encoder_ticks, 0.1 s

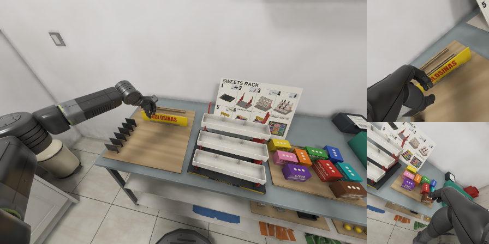R joints 104 138 -70 139 94 -80 19, 166 -478 291, 0 0 -100, 95 -30 0, 96, tips 15 -12 123, 21 106 124, 4 106 125, -13 107 122, -28 104 102. L joints 84 44 -86 82 63 -55 36, 620 231 153, 2 -1 -100, -99 16 -2, 15, tips 15 -32 124, 24 -62 125, 6 -62 125, -10 -40 66, -21 -39 59. Torso joints 315. Base. Camera 86 7 612, 73 7 -68, 9 -100 0
3231,3617,1250,3631,3113,1135,2261,96,15,-12,123,21,106,124,4,106,125,-13,107,122,-28,104,102,2999,2543,1064,2975,2770,1425,2461,15,15,-32,124,24,-62,125,6,-62,125,-10,-40,66,-21,-39,59,315,0,0,2048

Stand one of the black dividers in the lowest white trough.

3230,3617,1250,3631,3113,1135,2261,96,15,-12,123,21,106,124,4,106,125,-13,107,122,-28,104,102,2975,2570,1081,2895,2824,1468,2349,15,15,-32,124,24,-62,125,6,-62,125,-10,-40,66,-21,-39,59,315,0,0,2048
